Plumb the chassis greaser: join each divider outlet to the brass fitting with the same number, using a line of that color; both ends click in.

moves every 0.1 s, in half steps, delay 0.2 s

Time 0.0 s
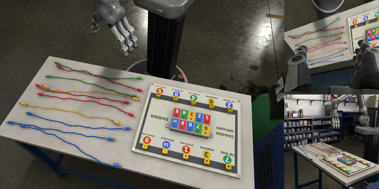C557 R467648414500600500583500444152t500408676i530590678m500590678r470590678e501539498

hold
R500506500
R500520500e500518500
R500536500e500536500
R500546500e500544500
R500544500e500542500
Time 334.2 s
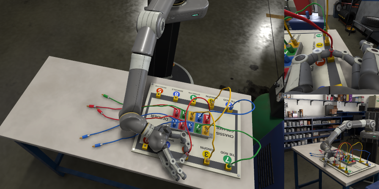C557 R543719320585529455454498411005t500484659i530595677m500512661r470594676e506642428

Rt500498500m500501500
Rt500497500m500503500
R500498500500500500500t500496500m500504500
Rt500496500i500508496m500505500r500509496
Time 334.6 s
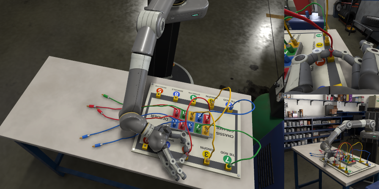C557 R543719320584530455454498411007t500482659i530595677m500513661r470594676e506642428

R502494500t500498499i500517491m500504499r500519490e510496495
R502490500t500500499i500517490m500502499r500523486e510492495
R504484500i500516490r500519487e504486498
R502482500t500506500i500516487m500495500r500514489e500484500
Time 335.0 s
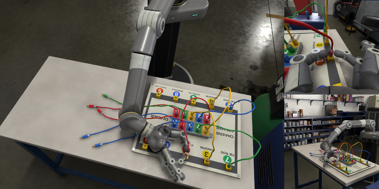C557 R543718320585529455454498411015t500479658i530606671m500517661r470607670e507640428

R502484500
R502490500m500495500
R500494500t500504500m500495500
Rt500504500m500495500
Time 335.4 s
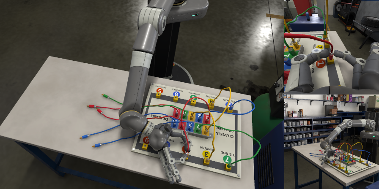C557 R544715320584529455454498411007t500484658i530623658m500514660r470624658e508637428

Rt500502498i500500501m500495497
R500502500t500507496i500496504m500487493r500497503
R500508500t500511493i500493506m500481488r500493506
R498512500t500512493i500493506m500480487r500491508
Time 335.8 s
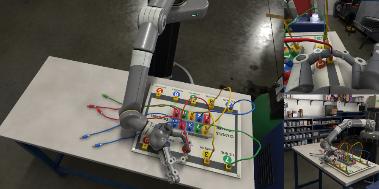C557 R544714320585529455454498411003t500485658i530625657m500512661r470624657e508637428

R498518500t500513492i500492506m500478486r500492506
R500522500t500514491i500492506m500476484r500492506
R500528502t500515491i500492506m500475483r500493505
R498532502i500492505
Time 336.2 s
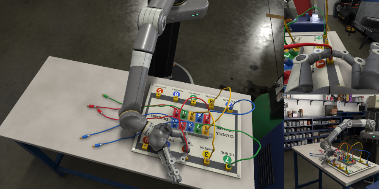C557 R543715319585529455454498411001t500486657i530616664m500510660r470613667e508639428

R498532500i500492505
Ri500492505r500501499
R498532502i500492505
R501532506
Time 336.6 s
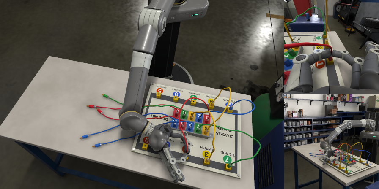C557 R544716319585529455454498411000t500487657i530605671m500510659r470606672e508641428

hold
hold
hold
hold
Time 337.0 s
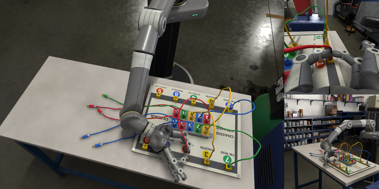C557 R544717319585529455454497411000t500487657i530600675m500510659r470603673e508640428

R496522502
R498518502t500511493i500504497m500481487r500510493
R496514504t500500498i500513492m500496495r500517488
R490510505t500492501i500520486m500509500r500515489
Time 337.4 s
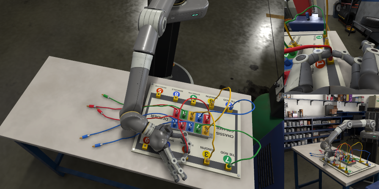C557 R544716319584529455454498411001t500486657i530601674m500510659r470605672e508640428

R479502508t500490501i500516489m500511501r500518485
R463494514t500489502i500514489m500513502r500510491
R446486518t500491501m500506501
R432478521t500497500
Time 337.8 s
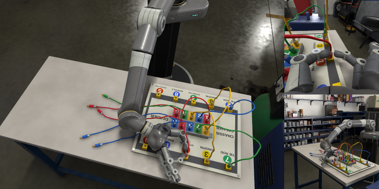C557 R540716321584530455454498411018t500478657i530619661m500520660r470622659e505638429

R420474524
R412468527t500502500i500501499
R405460532
R401452538
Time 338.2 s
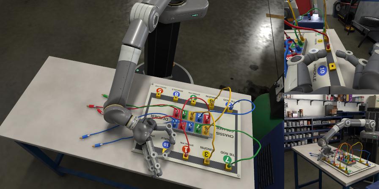C557 R522711326584530455454498411024t500475657i530624657m500522660r470624657e497635433

R399448549
R399448557502500500500
R404450564505500506500
R411452570508498515500
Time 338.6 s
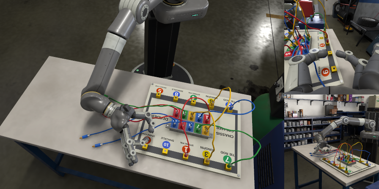C557 R500699337584530455453498412022t500476658i530624657m500522660r470624657e487628440

R419462577515496529500
R428474584522496542500e523398524
R437484589526496556500e552384519
R443492594531496565500
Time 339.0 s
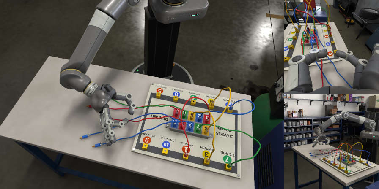C557 R481692354576551459454498411022t500476658i530624657m500522660r470624657e486609447

R446496596533496567500
R444500596531498569500
R445512594531498569500
R451524590531498563500
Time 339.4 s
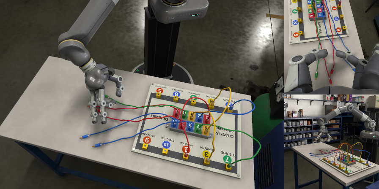C557 R466692378536591478456496410022t500476658i530624657m500522660r470624657e503585452

R456542577524498554500
R459560567518496542500
R465576554513498527500
R476584539507498513500
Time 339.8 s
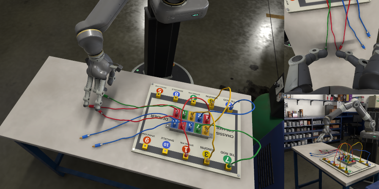C557 R456701394505600492459495409022t500476658i530624657m500522660r470624657e517578452

R485578526
R492566515500500504500
R497544508
R500526504
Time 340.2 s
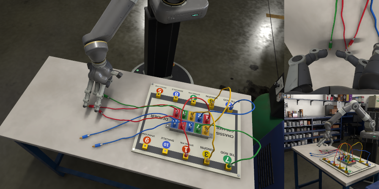C557 R452719401499600495459495409022t500476658i530624657m500522660r470624657e514584447

R498512502
R498506502
R500502500
hold
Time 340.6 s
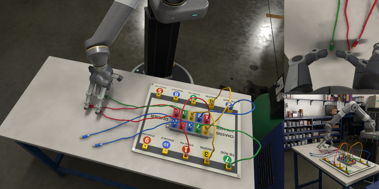C557 R452721401498600495459495409022t500476658i530624657m500522660r470624657e513586446

hold
hold
R502512498500506500500e507512489
R502526496500510500500
R503538494500510500500
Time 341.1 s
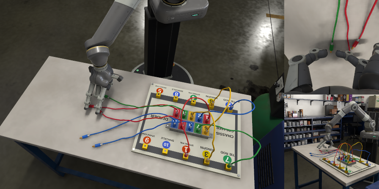C557 R452723401498600495457495410022t500476658i530624657m500522660r470624657e514587445

R502540496500508500500
R502530500
R502518500
R500508500
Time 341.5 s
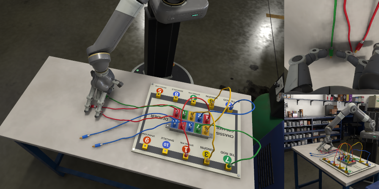C557 R452730400498600496452495412022t500476658i530624657m500522660r470624657e513592442

hold
hold
Rt500503500m500496500
Rt500504500m500495500
Rm500495500
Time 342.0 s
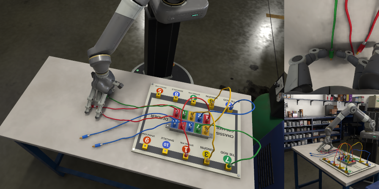C557 R452731400498600496453495412022t500476658i530624657m500522660r470624657e513593441

Rt500504500m500495500
Rm500495500
Rt500503500m500495500
Rt500504500m500495500
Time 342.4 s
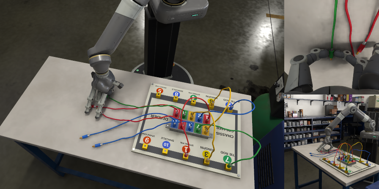C557 R452731400498600495453495412011t500481658i530624657m500515660r470624657e513593441

Rt500504500m500495500
Rt500500499m500498499r500500501
Rt500501498i500496504m500495497r500496503
R500500500i500494505r500494505
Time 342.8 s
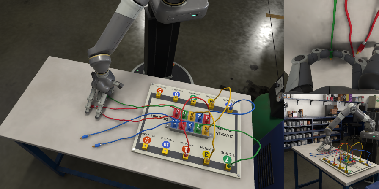C557 R452731400498600495453495412006t500483659i530624657m500513661r470625657e513593442

R500494500t500504498i500493506m500494497r500493506
R500488500i500494505r500494505
R500478500i500492506r500493505
R500472500t500504498m500493497r500492506
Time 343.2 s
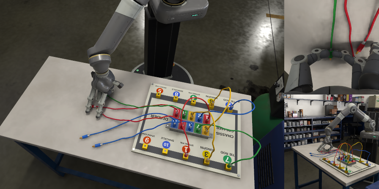C557 R452729400498600496453495412005t500483657i530617663m500512660r470617663e513592442

R500472500t500505498i500494504m500492496r500492505
R502478502i500494504r500492505
R502486500t500506497i500493505m500491495r500492505
Ri500492505m500490495r500492505
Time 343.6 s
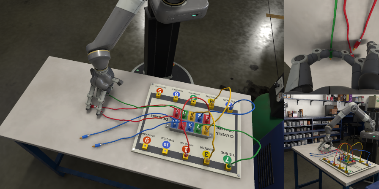C557 R452724400498600495453495412005t500483658i530609669m500511660r470607670e514588444

Rr500492505
hold
Ri500497502r500495502
hold
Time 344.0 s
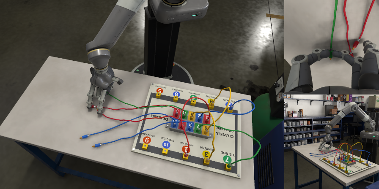C557 R452724400498600495453495412005t500483658i530603673m500511660r470599674e515588444

R500498500t500509496i500499500m500486492r500499500
R500488502t500509495i500503498m500486491r500504498
R504474502t500510495i500504497m500484491r500506497
R506458503498502498500i500502498m500484490r500506497
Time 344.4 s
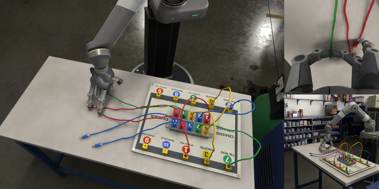C557 R452723400498600495453495412004t500483658i530601674m500511660r470597675e515587444

R512442503495504494500t500511494i500501499m500483489r500505498
R523430504493506487500m500482489
R534424502488506479500
R548424499479506470500t500512493i500499500m500481488
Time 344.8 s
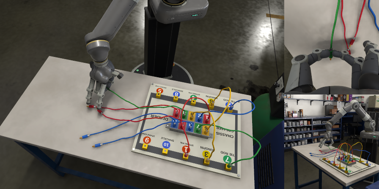C557 R456711400502600492450494414004t500484658i530604672m500511660r470604672e517579451

R562428498472506463500
R572430495470506459500t500513493i500498501m500480487
R582434492467504455500t500513492m500479486e480466556
R586442493465504455500i500498502e481474548
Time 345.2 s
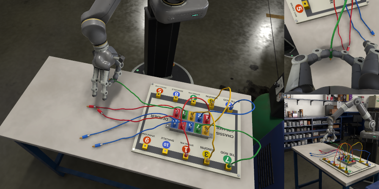C557 R471692399529591470443491418004t500484658i530602672m500511660r470605672e512568465

R588456495463504458500t500514492i500498502m500478485r500499500
R593476500463504458500
R599496502463504458500t500515491i500497501m500476484r500498501
R603514503462504460500i500498500m500476483r500496502
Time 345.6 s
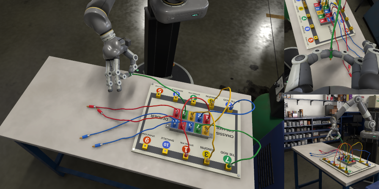C557 R492684398553566447438488423004t500484658i530601674m500511660r470603672e508564474

R605526507462504462500t500515490i500498501m500475482r500495503
R605532507466504467500t500516490i500497501m500474482
R607534503475502474500r500496502
R606534495484502484500
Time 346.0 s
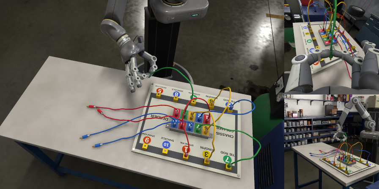C557 R512688399563539433432485428004t500484658i530598675m500511660r470599675e498570472

R605534487491502491500
R605536481496500496500
R600540476i500499501r500498500
R594544474500504500500
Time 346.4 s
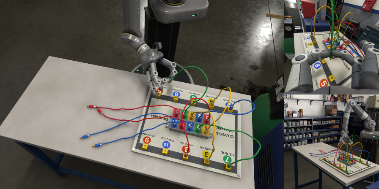C557 R536695396565527429431484430004t500484658i530596676m500511661r470597676e496579462

R584546475500510500500
R570550479500520500500
R554550480500532500500
R541542484502546500500
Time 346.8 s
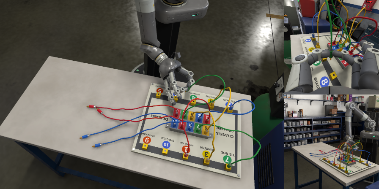C557 R554705390560527424425484435004t500484658i530595676m500511661r470595676e501589449

R531532487502554500500
R521520488500554502500
R513510489500548502500
R509502491500536500500
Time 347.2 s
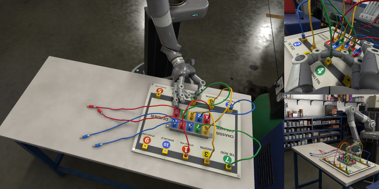C557 R561713387529527408407484466004t500484658i530595676m500511661r470595676e511601437

R506498495500522500500
R502498496500510500500
hold
hold
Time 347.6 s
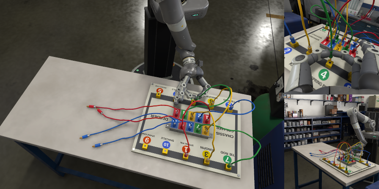C557 R562713385512528405403484483004t500484658i530595676m500511661r470595676e518604433

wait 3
R498508502
R498516504e497520492
R498516502e497522492
R498514500e501516494
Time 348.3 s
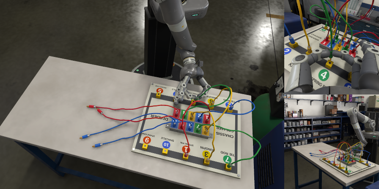C557 R562715386512527405403484484004t500484658i530595676m500511661r470595676e518606433

R498512502e503514494
R498508504e502512496
R496506504e500508498
R495506507e500506498
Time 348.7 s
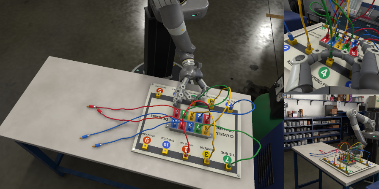C557 R562717386512527405403484484004t500484658i530595676m500511661r470595676e518609431

R493506509e498506498
R491506509
R489508509
R491508509500502500500
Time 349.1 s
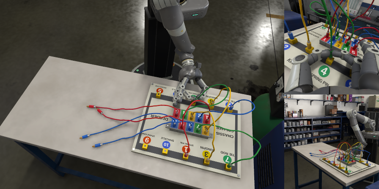C557 R561718387512527404403485483004t500483659i530595676m500511661r470595676e518609431

hold
R494504503
hold
hold
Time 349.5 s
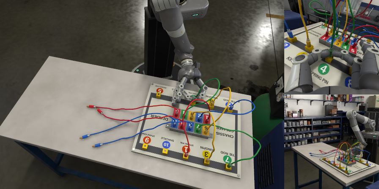C557 R560719388512526404402485484004t500483660i530595676m500510661r470595676e518611430

R494504503
hold
hold
hold
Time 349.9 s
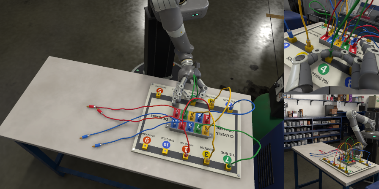C557 R560719388512526404402485484004t500483660i530595676m500510661r470595676e518611430

hold
hold
R492506501
R492508501e508500499
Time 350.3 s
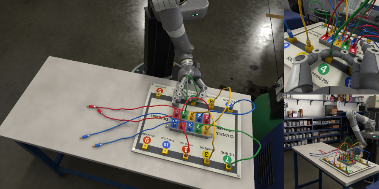C557 R560719388512526404402485484004t500483660i530595676m500510661r470595676e518611430

R494510503e520498496
Re524496496
R494506503e522494496
Re514498497
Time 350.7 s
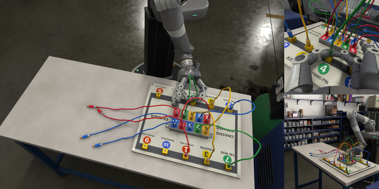C557 R560719388512527404402485484004t500483660i530595676m500510661r470595676e521610430

Rt500518487m500476483
hold
hold
hold
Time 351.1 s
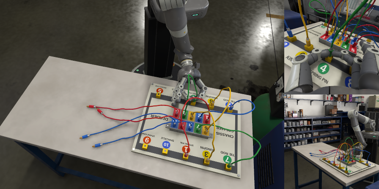C557 R560720388511527404403484484004t500483660i530595676m500510660r470595676e523610430

hold
R496502500t500516489m500479486
Rt500507496m500490495
R498500500t500499500m500500501
Rt500498500m500502500
Rt500497500m500504500
R498500498t500496500m500505500
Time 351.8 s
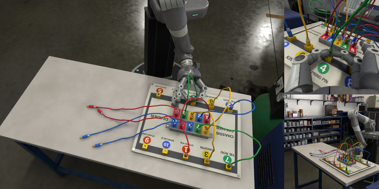C557 R560719388511527404403484484006t500481660i530595676m500511661r470595676e523609430

R500494498t500496499i500512494m500507500r500507497
R500490500t500497498i500517491m500504499r500517491
R502484500t500501498i500517490r500523487
R504482498t500508499i500521485m500494500r500524484
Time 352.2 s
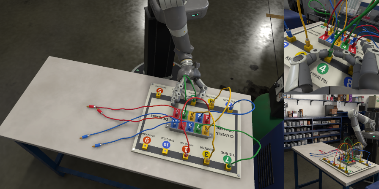C557 R560718388511527404402484484016t500477659i530604672m500517661r470602673e523608430

R504484498t500507499m500495500
R502490498t500506500m500495500r500507494
R500494498t500504500m500495500
Rt500499500m500499500
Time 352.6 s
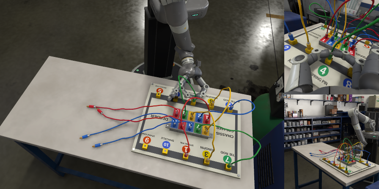C557 R561715387511527404402485484005t500484658i530624658m500513660r470623658e523605432

Rt500504496i500499501m500490494r500499501
R500502500t500503497i500497503m500493496r500496503
R498508500t500503499i500496503m500495498r500495504
R498512502t500503499i500496503m500495498r500496503
